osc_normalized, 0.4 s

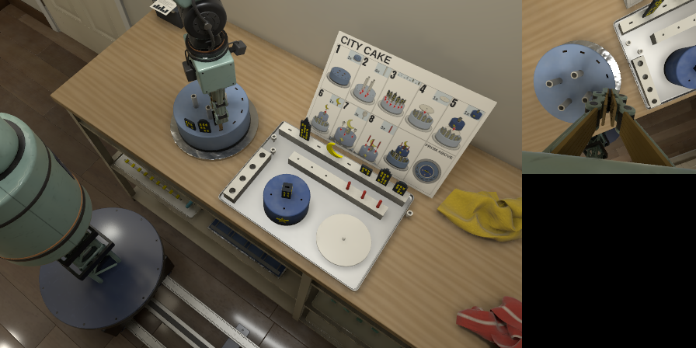R 475 -335 158, -1 0 -100, -55 -84 0, 4. Base. Camera 18 -824 1044, 37 30 -88, 58 -81 -3

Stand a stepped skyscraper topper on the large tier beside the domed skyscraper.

[-0.007, 0.002, -0.061, 0.000, 0.000, 0.000, 0.94, 0.000, 0.000, 0.000]
